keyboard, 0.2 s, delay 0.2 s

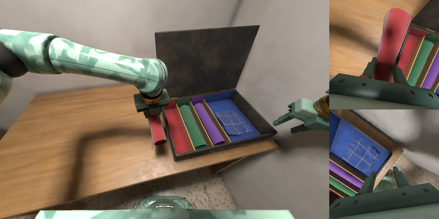R 461 360 219, 1 99 17, 86 8 -50, 49. L -50 361 281, -6 98 17, 96 1 27, 42. Base. Head 0 50. Camera 529, 0 77 64, 100 0 0

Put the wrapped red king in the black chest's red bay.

L> d31 f4 w6 e1 x2
